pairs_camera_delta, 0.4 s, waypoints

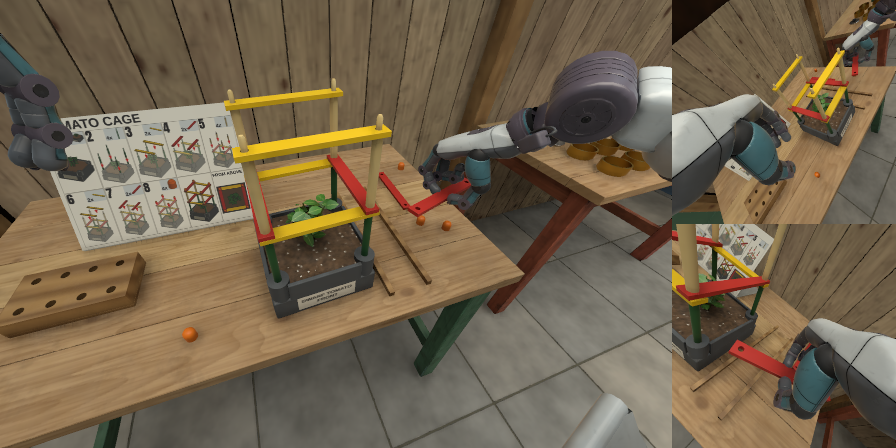R 216 -53 534, -7 74 67, -57 -58 58, 8, tips 24 37 133, 27 75 135, 9 55 79. L -247 -42 187, 0 73 68, -21 67 -71, 36, tips 21 -30 153, 34 -86 154, 9 -86 155. Base. Head -32 43. Camera 492, 0 -73 -68

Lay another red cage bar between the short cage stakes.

R: position x=-44 y=-77 z=-56 rotation rx=+0.6 ry=-5.4 rz=-5.1 grip=-8 thumb thumb_x=+3 thumb_y=+10 thumb_z=-4 index index_x=+1 index_y=-10 index_z=-4 middle middle_x=+0 middle_y=+0 middle_z=+0 | L: position x=+0 y=+0 z=+0 grip=+1 thumb thumb_x=+0 thumb_y=+0 thumb_z=+0 | base forward=+0 left=+0 turn_left=+0.0 | head pan=+0.1 tilt=+0.0
